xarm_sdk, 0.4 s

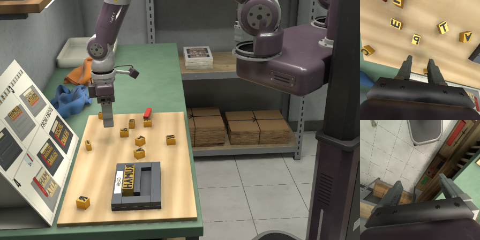R 331 -115 200, 0 0 -100, 0 100 0, 94. L 384 461 82, -1 0 -100, -84 55 1, 41. Base. Camera -659 1137 675, 66 -61 -44, -69 -73 -2
right.set_servo_cartesian([330.5, -115.2, 199.8, -179.9, -0.1, -180.0])
right.set_gripper_position(850)
left.set_servo_cartesian([384.4, 461.2, 82.5, 179.6, -0.4, -123.1])
left.set_gripper_position(367)
base.move(0.0, 0.0, 0.0)

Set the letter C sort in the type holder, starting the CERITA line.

right.set_servo_cartesian([330.5, -115.1, 199.8, -180.0, -0.1, -180.0])
left.set_servo_cartesian([483.2, 410.4, 77.6, 180.5, -0.5, -152.7])
